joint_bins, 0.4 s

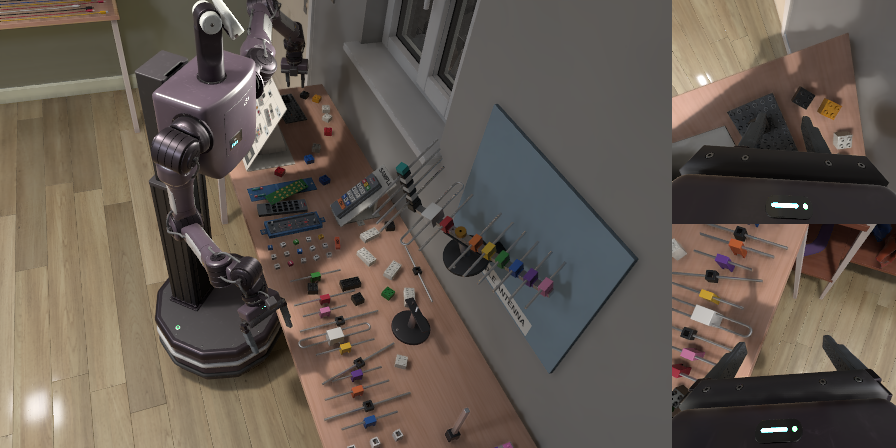R joints -7 -6 36 120 -39 -80 27, 436 -399 109, 45 -19 -88, -39 -92 0, 110. L joints 62 118 -128 66 -26 28 -17, -37 779 79, 2 14 -99, 95 31 6, 50. Torso joints 746. Base. Camera 797 -1141 1448, -20 66 -73, 92 37 9

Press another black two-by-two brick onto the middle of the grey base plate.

128 128 128 128 128 128 128 255 117 118 126 125 153 118 93 117 128 128 128 128
